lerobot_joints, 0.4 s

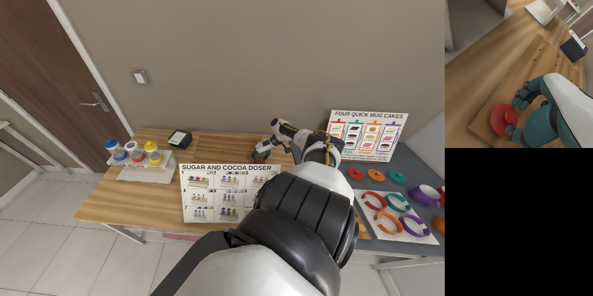R joints -12 68 52 120 -66 -97, 239 -634 62, 0 0 -100, 74 67 0, 31, tips 15 24 124, 24 70 126, 7 70 126, -10 40 66, -21 39 60. Torso joints 455. Base. Head -49 47. Camera 42 -68 757, 45 -51 -73, -75 -66 0
{"j1.pos": -11.8, "j2.pos": 68.0, "j3.pos": 52.0, "j4.pos": 120.0, "j5.pos": -66.2, "j6.pos": -97.0, "grip.pos": 33, "thumb_x.pos": 15.2, "thumb_y.pos": 23.5, "thumb_z.pos": 124.4, "index_x.pos": 23.9, "index_y.pos": 70.1, "index_z.pos": 125.6, "middle_x.pos": 6.6, "middle_y.pos": 69.9, "middle_z.pos": 125.5, "ring_x.pos": -9.8, "ring_y.pos": 40.4, "ring_z.pos": 65.9, "little_x.pos": -21.4, "little_y.pos": 39.1, "little_z.pos": 59.7, "t1.pos": 454.9, "forward.pos": 0.0, "left.pos": 0.0, "turn_left.pos": 0.0, "pan.pos": -48.9, "tilt.pos": 46.8}

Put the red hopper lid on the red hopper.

{"j1.pos": -3.4, "j2.pos": 62.6, "j3.pos": 44.7, "j4.pos": 111.9, "j5.pos": -69.8, "j6.pos": -99.8, "grip.pos": 23, "thumb_x.pos": 15.2, "thumb_y.pos": 28.5, "thumb_z.pos": 124.4, "index_x.pos": 23.9, "index_y.pos": 64.1, "index_z.pos": 125.6, "middle_x.pos": 6.6, "middle_y.pos": 63.9, "middle_z.pos": 125.5, "ring_x.pos": -9.9, "ring_y.pos": 40.4, "ring_z.pos": 65.3, "little_x.pos": -21.2, "little_y.pos": 39.1, "little_z.pos": 59.8, "t1.pos": 455.0, "forward.pos": 0.0, "left.pos": 0.0, "turn_left.pos": 0.0, "pan.pos": -48.9, "tilt.pos": 46.8}
